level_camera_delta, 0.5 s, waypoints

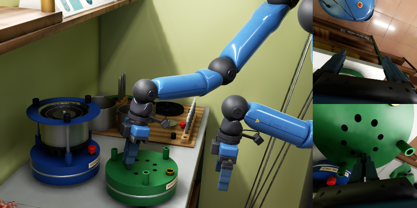R -56 607 1085, -19 98 -9, 43 0 -90, 12. L 226 619 1021, -6 100 0, -8 0 -100, 94. Base. Camera 719, 2 36 93, 100 -5 0

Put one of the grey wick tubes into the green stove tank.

R500510500500500500489 L500500500 B500500500
